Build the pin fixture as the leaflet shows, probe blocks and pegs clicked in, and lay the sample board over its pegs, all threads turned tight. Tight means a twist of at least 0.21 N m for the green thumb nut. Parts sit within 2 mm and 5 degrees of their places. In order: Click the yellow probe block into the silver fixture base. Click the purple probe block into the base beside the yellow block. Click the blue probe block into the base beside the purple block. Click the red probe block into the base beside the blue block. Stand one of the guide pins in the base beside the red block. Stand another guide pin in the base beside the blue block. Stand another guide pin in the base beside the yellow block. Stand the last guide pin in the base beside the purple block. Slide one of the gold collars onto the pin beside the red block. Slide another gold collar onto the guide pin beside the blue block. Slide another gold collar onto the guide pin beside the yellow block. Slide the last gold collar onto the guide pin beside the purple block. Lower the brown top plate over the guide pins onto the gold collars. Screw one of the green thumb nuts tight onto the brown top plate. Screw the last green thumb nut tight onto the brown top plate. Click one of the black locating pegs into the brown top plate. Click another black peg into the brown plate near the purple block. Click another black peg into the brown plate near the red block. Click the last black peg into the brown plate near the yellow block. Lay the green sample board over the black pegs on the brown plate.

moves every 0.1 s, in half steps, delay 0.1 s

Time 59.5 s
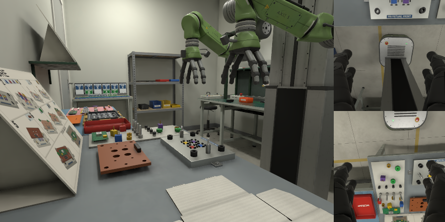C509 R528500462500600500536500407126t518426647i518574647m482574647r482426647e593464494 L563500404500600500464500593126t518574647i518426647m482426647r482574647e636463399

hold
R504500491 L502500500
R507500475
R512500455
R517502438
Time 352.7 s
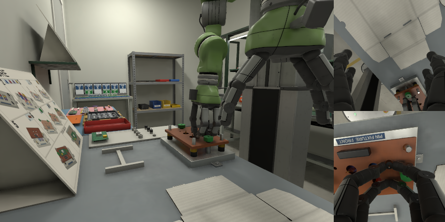C509 R528540386493600498531500405006t518489646i518511646m482504645r482494645e551497460 L543514319500600500402500518126t518574647i518426647m482426647r482574647e584476379

R502496502
hold
Rt501520491i500473486m500475485r500525486
Rt501513495i500482492m500484492r500517492
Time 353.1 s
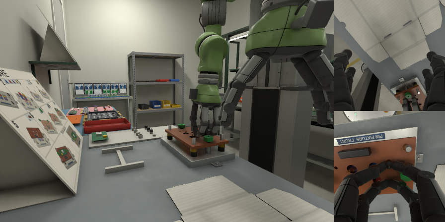C509 R528540386492600498531500405006t518489646i518511646m482504645r482494645e551497460 L543514319500600500402500518126t518574647i518426647m482426647r482574647e584476379

R502496502t500512495i500483493m500485493r500515493
R501484504t500514494i500482492m500483491r500517491
R496468509t500513494i500483492m500485492r500515492
R476464525500494500500
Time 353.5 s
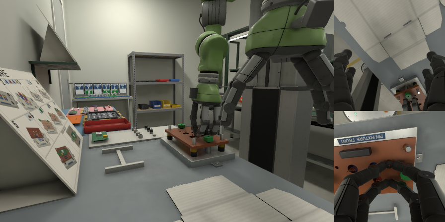C509 R528539386492600497531500405008t518488646i518512646m482504646r482494646e551497460 L543514319500600500402500518126t518574647i518426647m482426647r482574647e584476379

R455472545500484500500t500514494i500481491m500483491r500517491
R435484561500468500500t500517492i500477489m500480488r500521489
R425494571500454500500t500519491i500474487m500476486r500524487
R419500578502450500500t500521489i500471484m500473483r500527484
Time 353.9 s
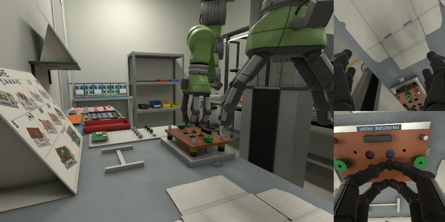C509 R520533394493600496542499409007t518488646i518512646m482504646r482494646e549497464 L543514319500600500402500518126t518574647i518426647m482426647r482574647e584476379

R416504580502454500500t500523487i500468481m500471480r500530481
R416504580502456500500t500525485i500465478m500468477r500533478
R416504580502454502500t500525486
R420510580502450502500m500468478r500532478
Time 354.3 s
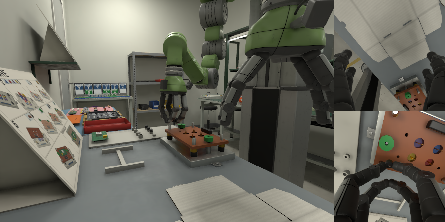C509 R503533409495600494569499428006t518490646i518512646m482504645r482494645e547497473 L543514319500600500402500518126t518574647i518426647m482426647r482574647e584476379

R428522576500448502500
R444544559500464502500
R460560542
R479558522
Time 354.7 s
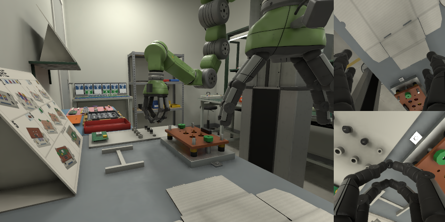C509 R488538424497600492589499454006t518490646i518512646m482504645r482494645e546498477 L543514319500600500402500518126t518574647i518426647m482426647r482574647e584476379

R492546508
R500524502
Rt500522488i501468481m500471481r500529481
Rt500516493i501476488m500479488r500521488
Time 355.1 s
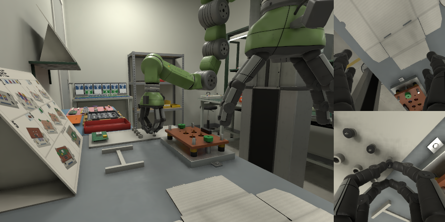C509 R485548427497600492589500455006t518490646i518512646m482504645r482494645e546499479 L543514319500600500402500518126t518574647i518426647m482426647r482574647e584476379

R502500502t500511496i501482492m500486493r500515493
Ri501482492
Ri501483492m500485492
Rt500513494i501483492
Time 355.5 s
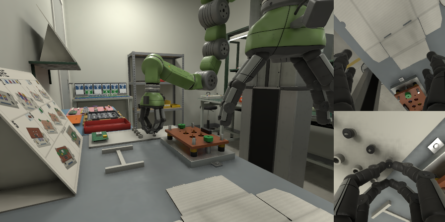C509 R485548427496600492589500455008t518488647i518512646m482504646r482494646e546500479 L543514319500600500402500518126t518574647i518426647m482426647r482574647e584476379

hold
hold
R502498500
R502500500
R502504500
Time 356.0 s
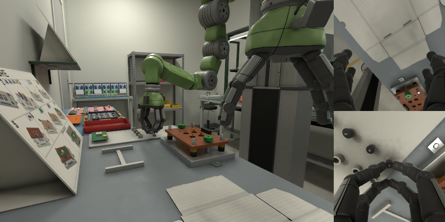C509 R485548427496600492589500455007t518488647i518512646m482504646r482494646e546500479 L543514319500600500402500518126t518574647i518426647m482426647r482574647e584476379

R502508500
R502510502
R502510502
R502508502
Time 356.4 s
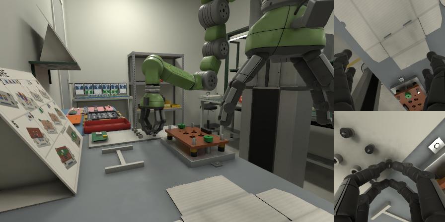C509 R485549427496600492589500455007t518488647i518512646m482504646r482494646e547500479 L543514319500600500402500518126t518574647i518426647m482426647r482574647e584476379

hold
hold
Rt500510496i501487495m500488495r500512495
R502500502500502500500t500503498i500495498m500496498r500504498
Rt500499500i500501500m500501500r500499500
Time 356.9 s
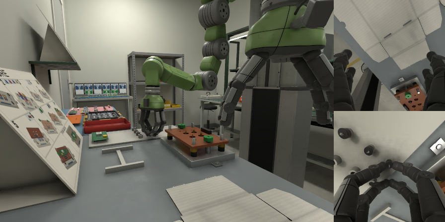C509 R485550427496600492589500455008t518488647i518512646m482504646r482493646e547500479 L543514319500600500402500518126t518574647i518426647m482426647r482574647e584476379

R502498500500500500500t500499500i500501500r500499500
Rt500499500i500502500m500502500r500499500
R502496502t500498500i500502500m500502500r500498500
R499478504500502500500t500495500i500505500m500507500r500493500
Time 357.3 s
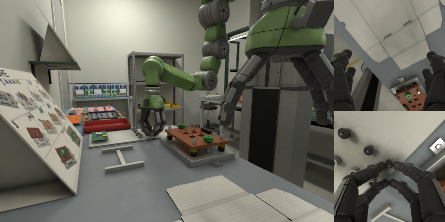C509 R485550427496600493589500454012t518486647i518514647m482506646r482492646e547500479 L543514319500600500402500518126t518574647i518426647m482426647r482574647e584476379

R498460508t500493500i500506500m500511500r500490500
R491458523500508500500t500496500i500504500m500510500
R483468541500516500500m500507500
R475480558500528498500r500497500
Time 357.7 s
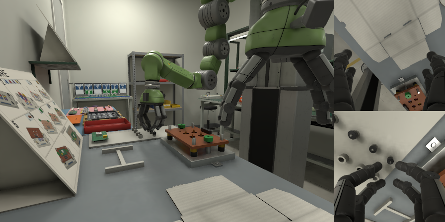C509 R484543429496600493587500451024t518480647i518519647m482517646r482482646e546499479 L543514319500600500402500518126t518574647i518426647m482426647r482574647e584476379

R471488563500536498500
R475496558502538500500
R479504549502534500500
R485514538502520500500
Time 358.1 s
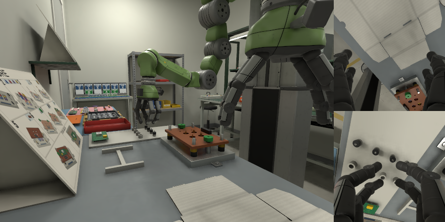C509 R478541441495600494573500431024t518480647i518520647m482519646r482480646e546499482 L543514319500600500402500518126t518574647i518426647m482426647r482574647e584476379

R489520530
R496516520
hold
R500500502
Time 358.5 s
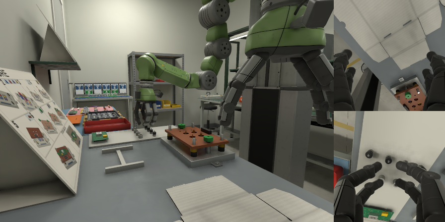C509 R476544446495600495568500427024t518480647i518520647m482519646r482480646e547499482 L543514319500600500402500518126t518574647i518426647m482426647r482574647e584476379

hold
R502500500
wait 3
R502508502
R502520500
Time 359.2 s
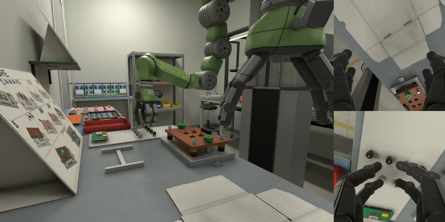C509 R476545446494600495569500427024t518480647i518520647m482519646r482480646e547500482 L543514319500600500402500518126t518574647i518426647m482426647r482574647e584476379

R502524500
R500522500
R500512502
R502504502
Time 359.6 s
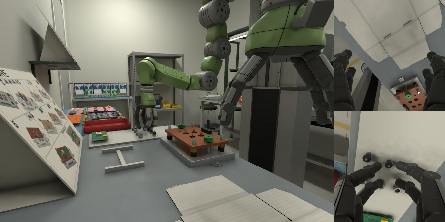C509 R476550446495600495569500427024t518480647i518520647m482519646r482480646e547500483 L543514319500600500402500518126t518574647i518426647m482426647r482574647e584476379

hold
hold
hold
Rt501506499i500495500m500496500r500505500
hold
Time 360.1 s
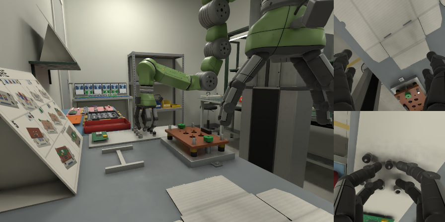C509 R476550446494600495569500427022t518481647i518519647m482518646r482481646e548500483 L543514319500600500402500518126t518574647i518426647m482426647r482574647e584476379

Rt500506500i500495500
Rt500504500i500495500m500496500r500505500
Rt500504500i500495500m500496500r500505500
Rt500500499i500499500m500496500r500505500
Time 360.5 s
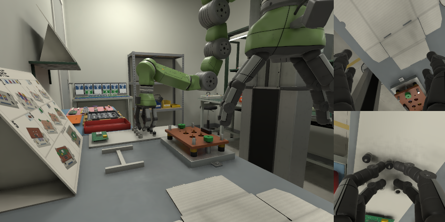C509 R476550446494600495569500427011t518487647i518514647m482514646r482486647e548500483 L543514319500600500402500518126t518574647i518426647m482426647r482574647e584476379

Rt500499500i500500499m500496500r500505500
Rm500496500r500505500
Rm500496500r500505500
Rm500496500r500504500
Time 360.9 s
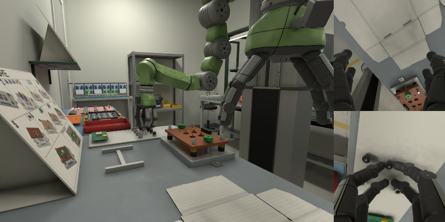C509 R476550446494600495569500427013t519486647i518514646m482509646r482493647e548500483 L543514319500600500402500518126t518574647i518426647m482426647r482574647e584476379

Rm500496500r500503500
Rt500504499i500496499m500496499r500505498
Rt500511496i500486495m500487494r500514493
Rt500516493i500478490m500479488r500522487
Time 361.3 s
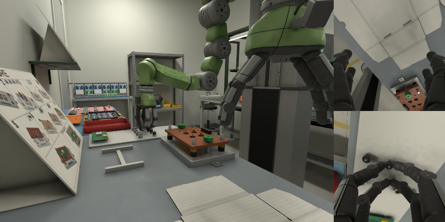C509 R476550446494600495569500427011t519487647i518514646m482507647r482494647e548500483 L543514319500600500402500518126t518574647i518426647m482426647r482574647e584476379

R502494500t500517492i500476488m500477486r500524486
R502484500m500477487
R504474499
R508468494
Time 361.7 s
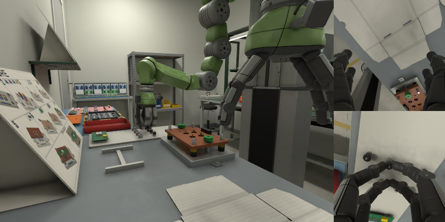C509 R476547446494600495569500427008t519488646i518512646m482506646r482496646e548500483 L543514319500600500402500518126t518574647i518426647m482426647r482574647e584476379

R518466482498502500500
R533466464500506500500
R549468445500510500500
R562470432500516500500
